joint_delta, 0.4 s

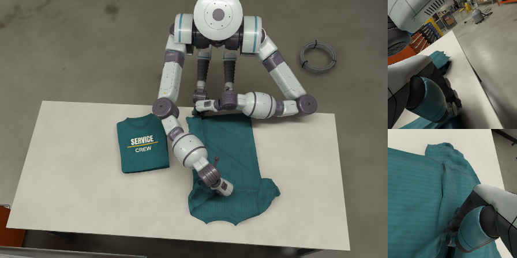R joints 120 9 -70 51 82 -83 -28, 931 54 862, -11 -27 -96, 36 88 -29, 0, tips 21 48 154, 31 63 155, 6 61 154. L joints 98 42 -67 136 75 -56 2, 483 -81 848, 2 -24 -97, -7 97 -24, 0, tips 19 -49 154, 31 -63 155, 6 -63 154. Torso joints 276. Base. Camera 1399 15 2638, -41 -6 -91, -8 100 -3

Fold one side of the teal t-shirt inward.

R486492494495486510502500t504535485i497477490m500491495 L481510499501493521487500t506466485i497523489m501509495
